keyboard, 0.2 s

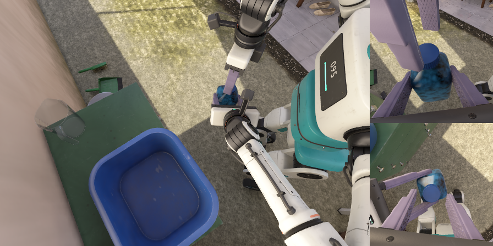R 138 509 337, 0 100 -3, 44 3 90, 58. L 138 598 329, 4 65 76, 100 0 -6, 71. Camera 767, -1 93 37, 100 1 0

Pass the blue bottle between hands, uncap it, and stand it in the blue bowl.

R> a1 f4 s1 e22 l1 L> x9
